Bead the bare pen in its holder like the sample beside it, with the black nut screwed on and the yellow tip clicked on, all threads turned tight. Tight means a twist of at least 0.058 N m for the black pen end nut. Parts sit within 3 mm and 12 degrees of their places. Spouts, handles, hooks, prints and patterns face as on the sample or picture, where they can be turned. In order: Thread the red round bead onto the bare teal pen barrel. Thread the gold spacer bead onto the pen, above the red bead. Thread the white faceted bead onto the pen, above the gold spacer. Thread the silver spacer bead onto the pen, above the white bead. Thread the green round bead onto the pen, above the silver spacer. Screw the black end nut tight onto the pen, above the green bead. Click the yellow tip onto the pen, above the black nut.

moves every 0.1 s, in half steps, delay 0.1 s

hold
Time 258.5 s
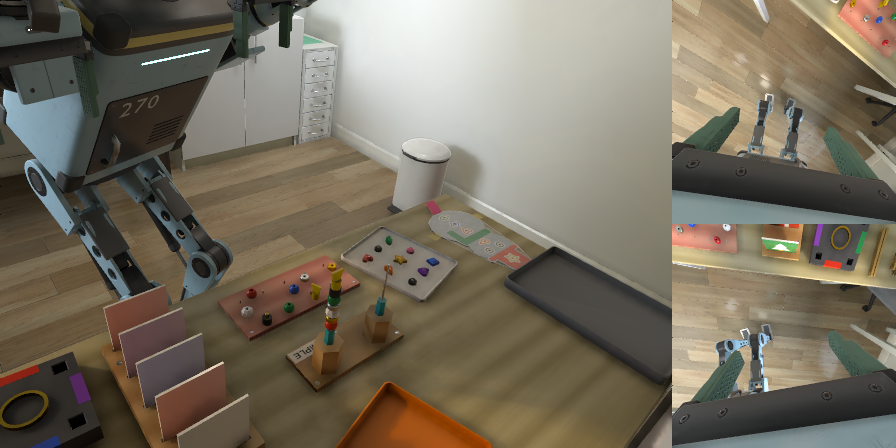C533 R419565385500600499449499414110e343521377 L475556466500600500449500414110e511519532

Le504510495
Le510522487
Le514532482
hold
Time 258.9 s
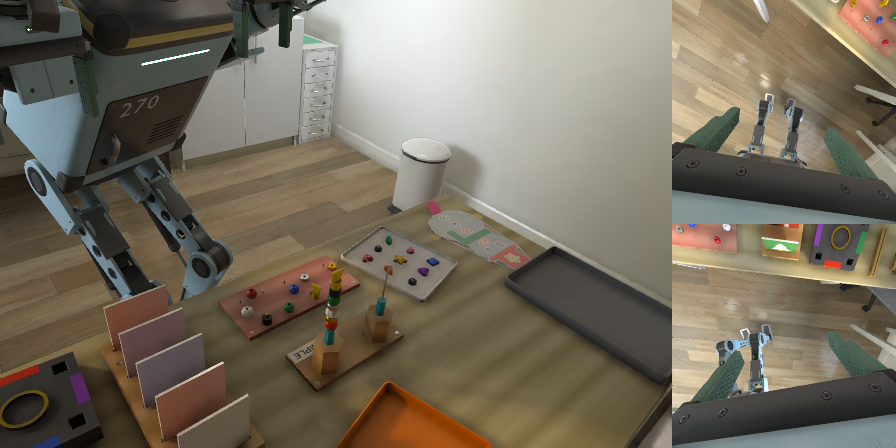C533 R419565385500600499449499414110e343521377 L475556466500600500449500414110e512521531

Le505512493
hold
hold
hold
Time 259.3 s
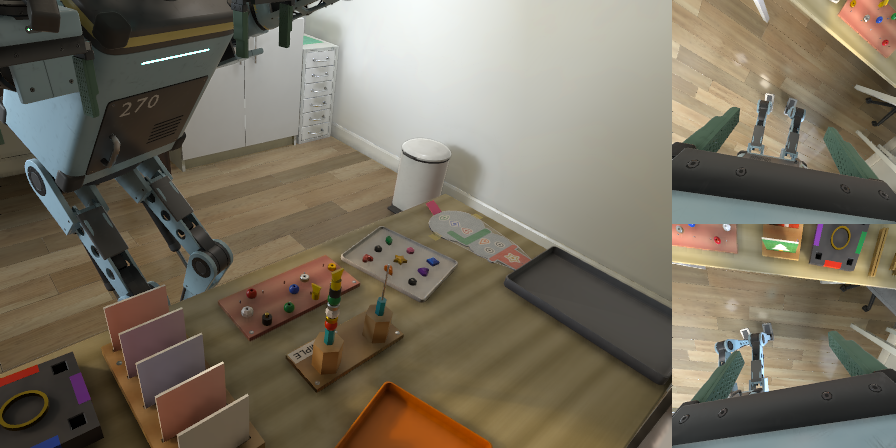C533 R419565385500600499449499414110e343521377 L475556466500600500449500414110e513524529

B503497496
B509491486
B518483474
B525476464
B531471456
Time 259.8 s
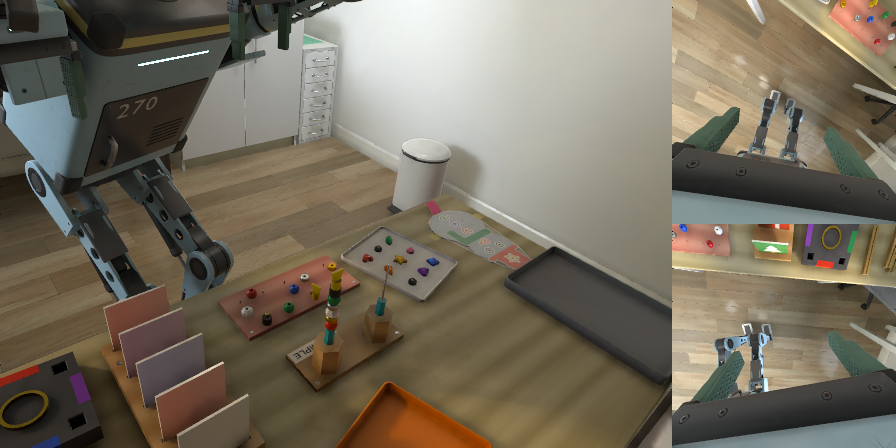C533 R416565380500600499446499416110e340521374 L475555459500600499446499416110e515524519

B534467451
B534466450
B533468451
B529472456
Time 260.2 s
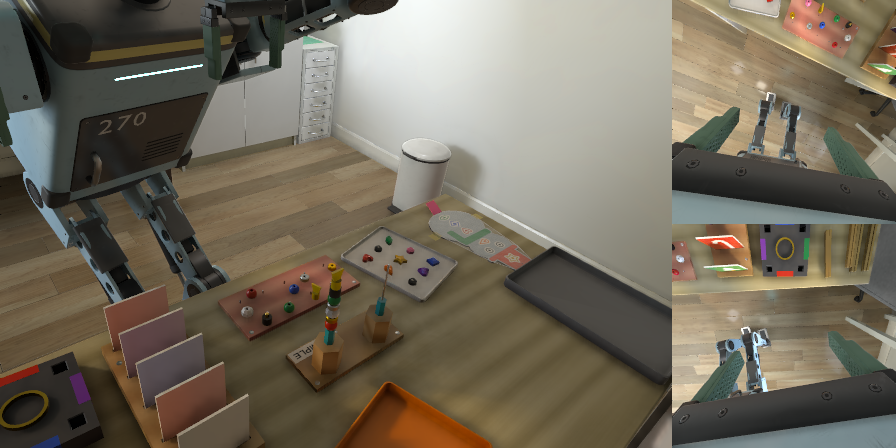C533 R402565358500600499435499424110e326521364 L472556427500600500435500424110e521524482

B524477465
B517484476
B508492487
hold
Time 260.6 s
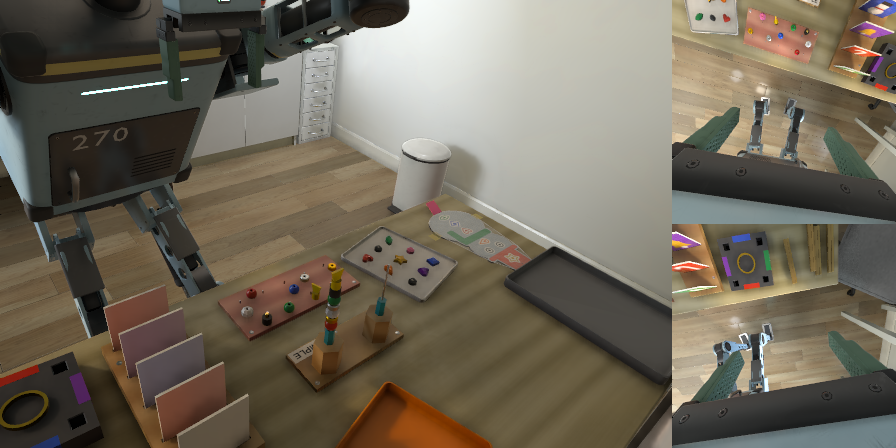C533 R390565342500600500427500432110e315521357 L467556404500600500427500432110e521524454

hold
hold
hold
hold
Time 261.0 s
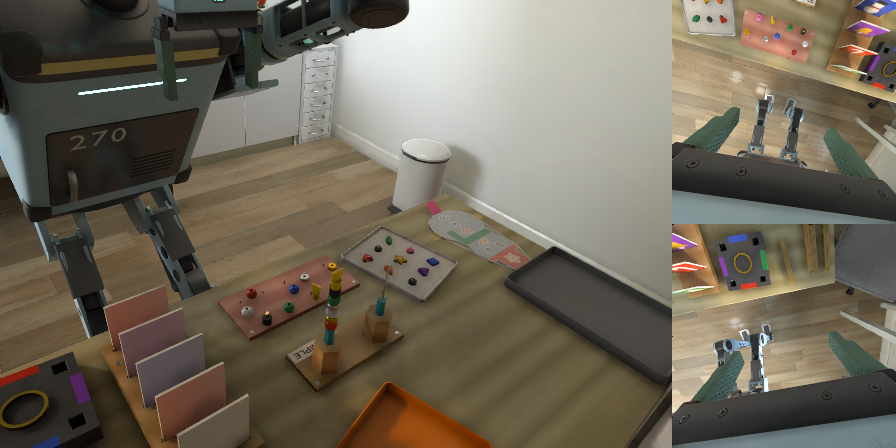C533 R389565343500600499426499433110e314521357 L466556404500600500426500433110e521524453

hold
hold
L508520491500492500487
L516542478500482500467
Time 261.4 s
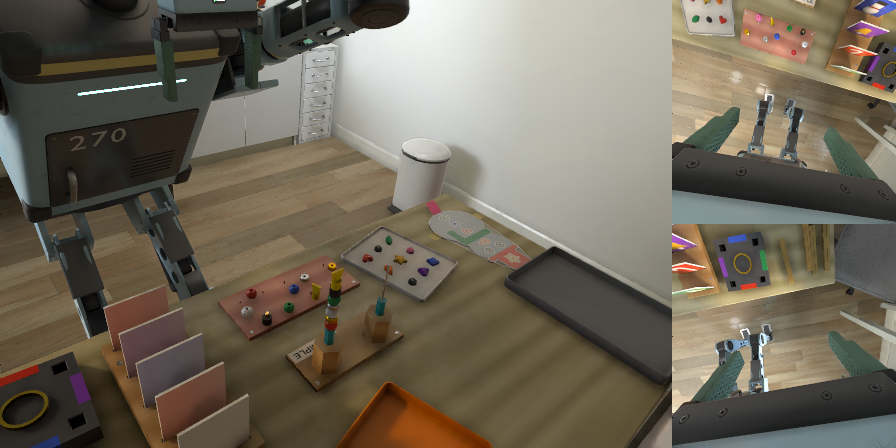C533 R389565343499600500426499433110e314521357 L466556404500600500426500433110e521524453

L524562469500472500500
L528572466500468500461
L528580466500466500500
L528582466500464500469e511534494
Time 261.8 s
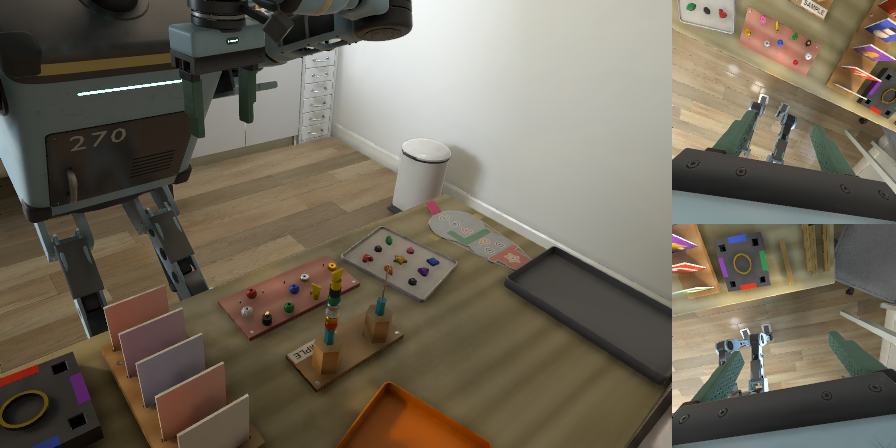C533 R389565343499600500426499433110e314521357 L471568398500600500440500420066e523531451

L525586467500464500500e509534493
L524586469500464500483e511540494
L521588472500464500500e509540493
L520588474498464499500
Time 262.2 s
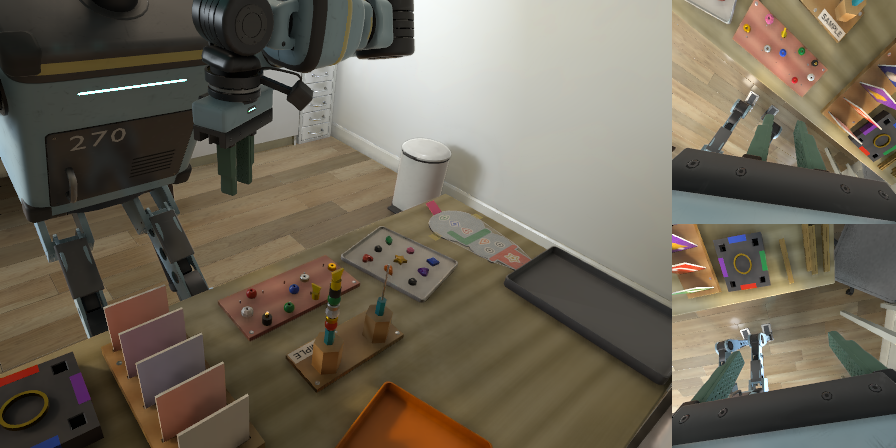C533 R389565343500600500426499433110e314521357 L476587390500600500464500407024e525539449

L517590477498464499500
L515592480500466500500
L511588485500472500500
L509578489498482499500
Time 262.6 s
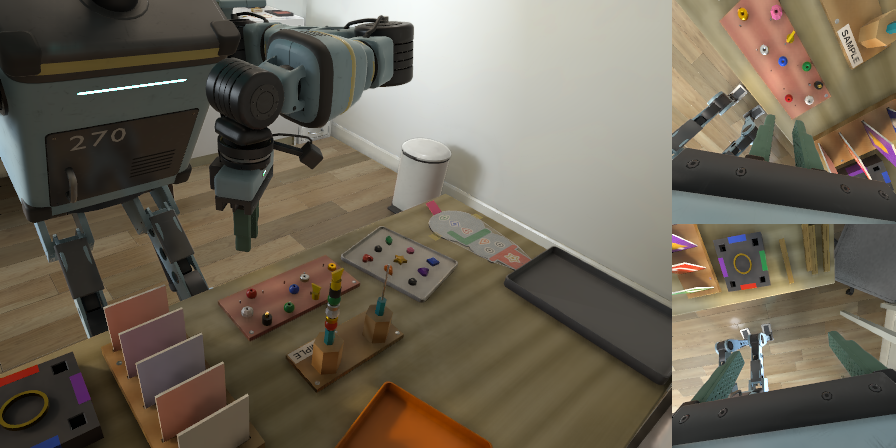C533 R389565343499600500426499433110e314521357 L480607385500600500490500401024e526549447

L505556493498490499500
L502534496
L501516498499500502500
hold
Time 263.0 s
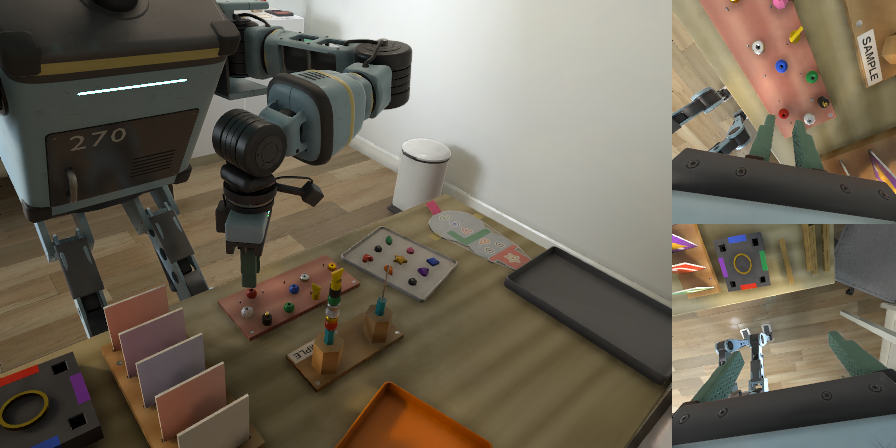C533 R389565343499600500426499433110e314521357 L482619384500600500499500400024e526556446

hold
hold
hold
L499512502
L499526502e499508497
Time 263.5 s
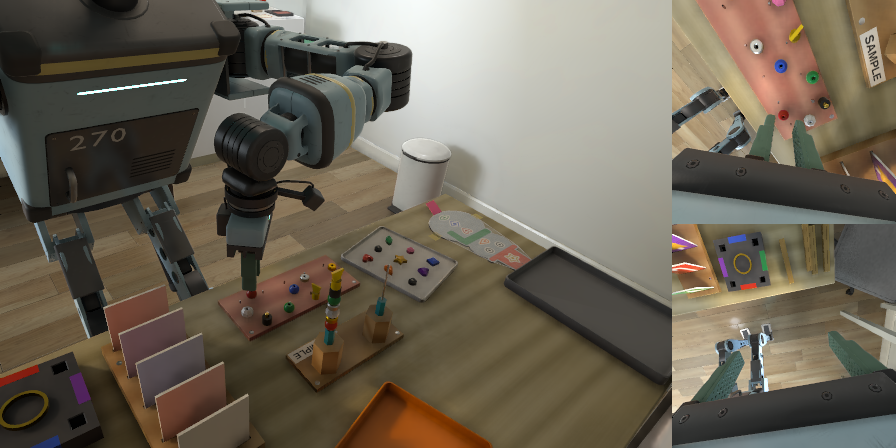C533 R389565343499600500426499433110e314521357 L482620384500600500499500400024e527556446

L499530502e499508497
L500524500
L500520500
L500516500
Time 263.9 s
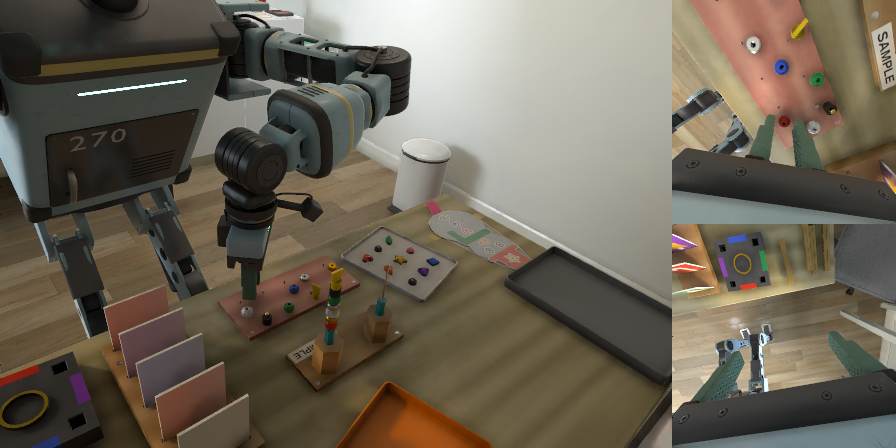C533 R389565343499600500426499433110e314521357 L482626384500600500499500400024e527558446

hold
hold
L500500500500500500488
hold
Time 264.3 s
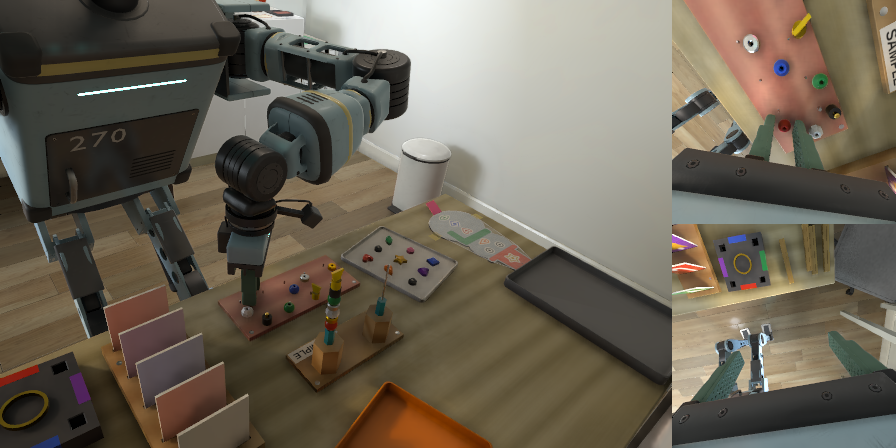C533 R389565343499600500426499433110e314521357 L482628384500600500499500400024e527559445

hold
hold
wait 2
L501474498
L503446499
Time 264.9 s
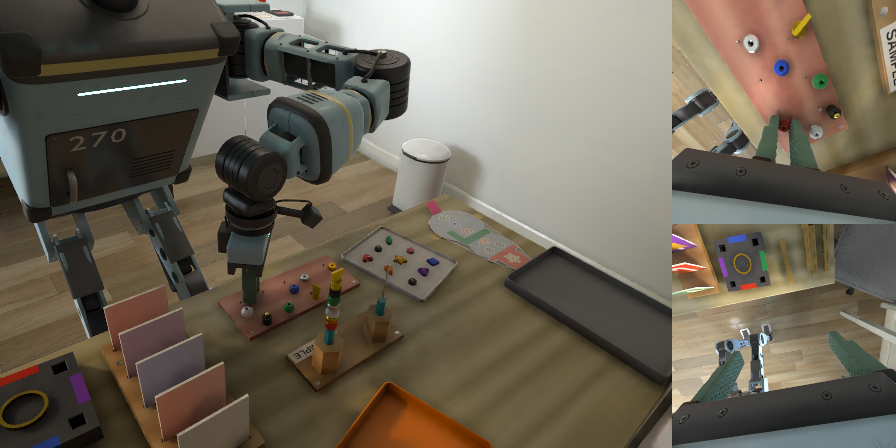C533 R389565343499600500426499433110e314521357 L482628384500600500499500400015e527559445

L510422498
L519408495
L531402489
L543408486
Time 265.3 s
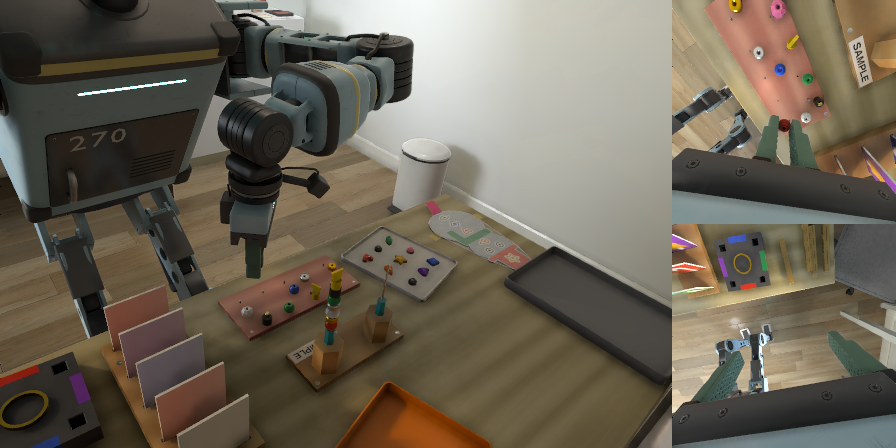C533 R389565343499600500426499433110e314521357 L484612383500600500499500400014e527552447

L560420482e499458513
L576436476
L588454473
L596472469
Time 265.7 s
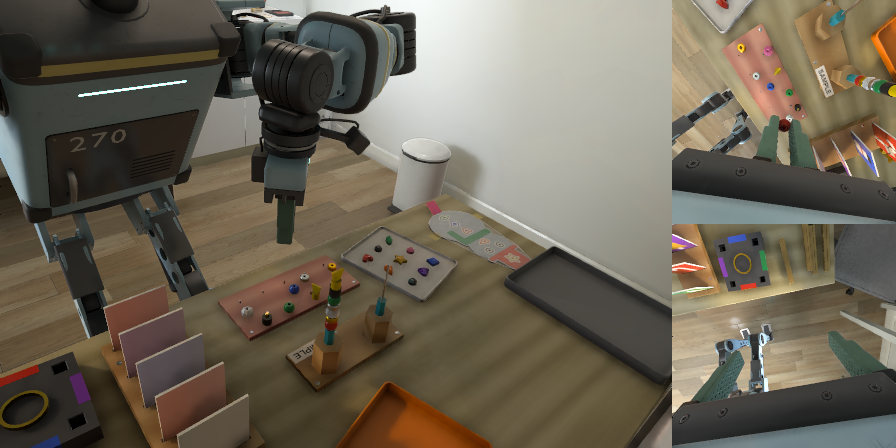C533 R389565343499600500426499433110e314521357 L496594379499600500499500400015e527544450

L599488468
L599498468
L588502473
L573504477
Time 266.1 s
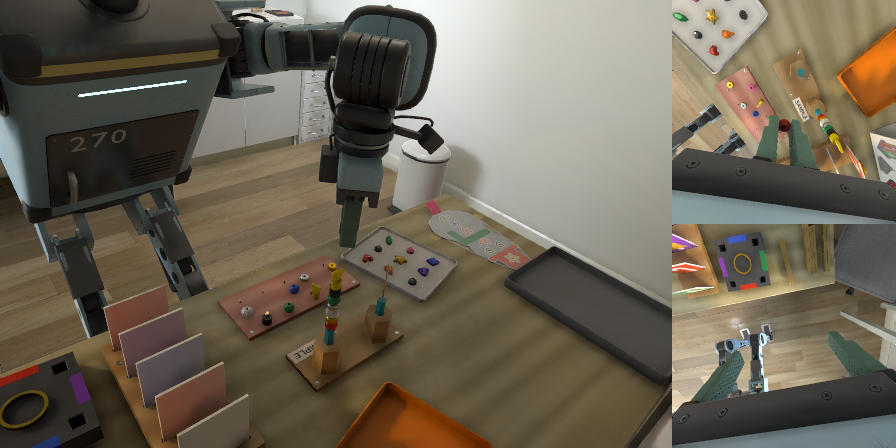C533 R389565343499600499426499433110e314521357 L517590373499600500499500400015e527544449

L547504483
L524502491
L511500496
hold
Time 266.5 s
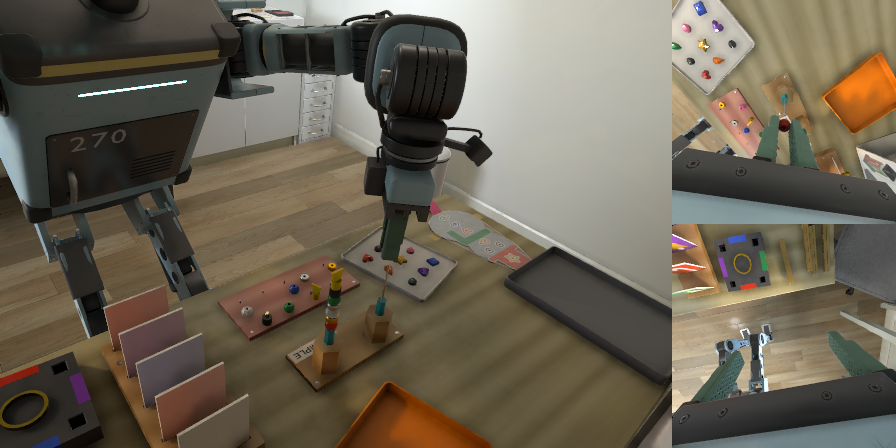C533 R389565342499600500426499433110e314521357 L529591369499600500499500400015e525546445

hold
hold
L499510502
L499518502
L499524502
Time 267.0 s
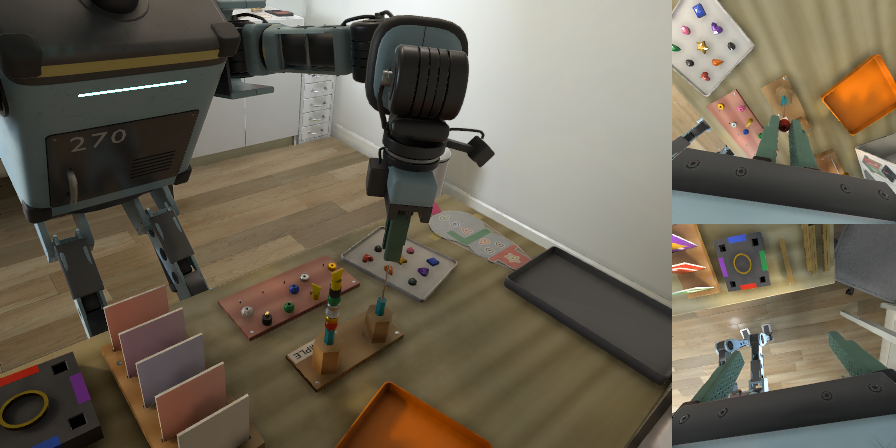C533 R389565343499600500426499433110e314521357 L529592369500600500499500400015e525546445

L500522500
L500526500
L500530500
L502538501
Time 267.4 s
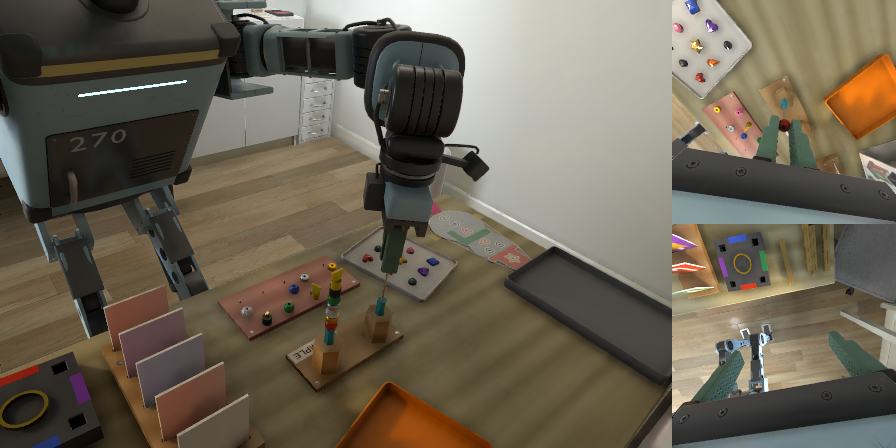C533 R389565343499600500426499433110e314521357 L529597369500600500499500400015e526548446

L502542501
L500544500
L498538499
L500532500
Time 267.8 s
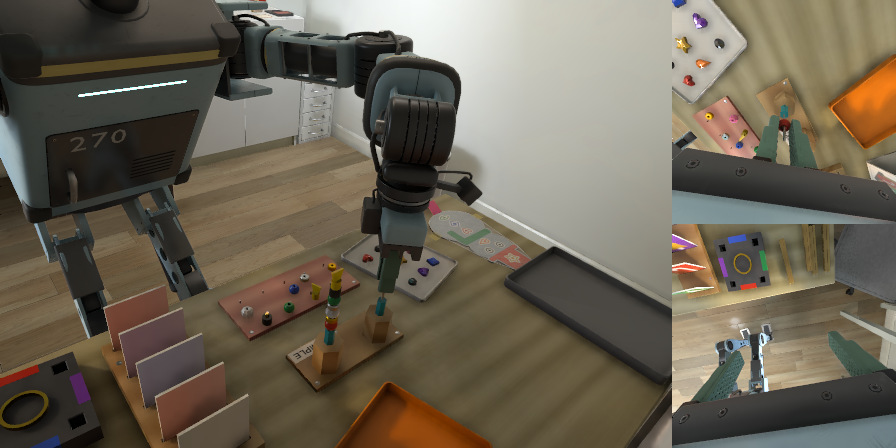C533 R389565343499600500426499433110e314521357 L529606369500600500499500400015e527553446

L500522500
L500512500
hold
hold
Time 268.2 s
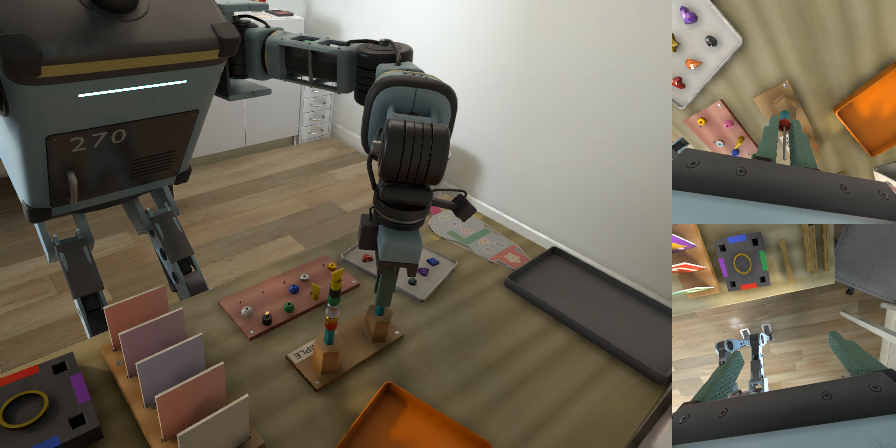C533 R389565343499600500426499433110e314521357 L529611369500600500499500400015e527555446

L500500500500500500508
hold
hold
hold
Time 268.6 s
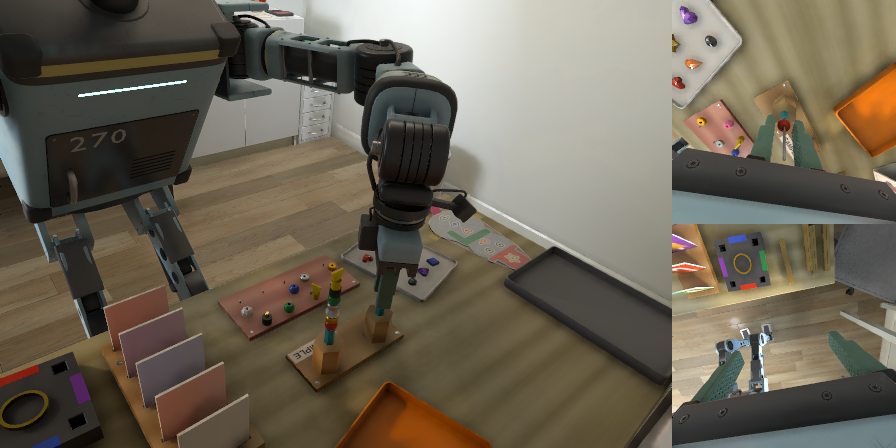C533 R389565343499600500426499433110e314521357 L529611369500600500499500400023e527555446

L500496500
L500474500e497478501
L500448500
L499424502
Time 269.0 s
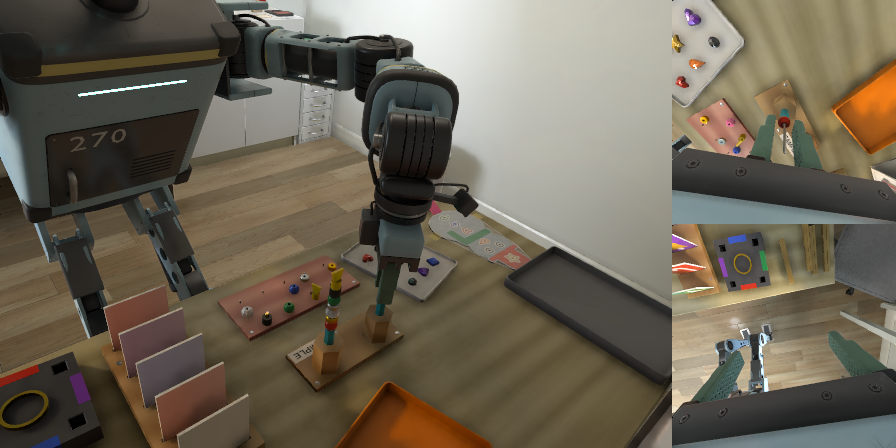C533 R389565342499600499426499433110e314521357 L529607369500600500499500400023e527554446

L496420509
L482442536
L469478567
L466506583
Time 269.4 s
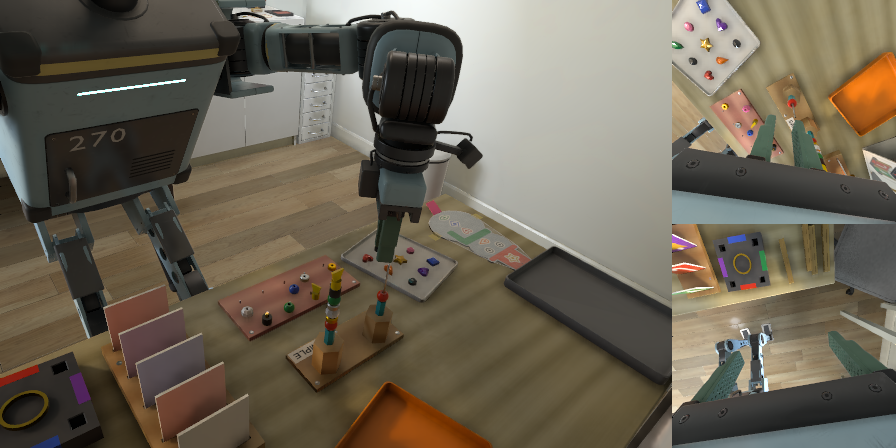C533 R389565342500600500426499433110e314521357 L526593374500600500499500400023e527546449

L464522585
L463534582
L463544580
L467556571e520516559
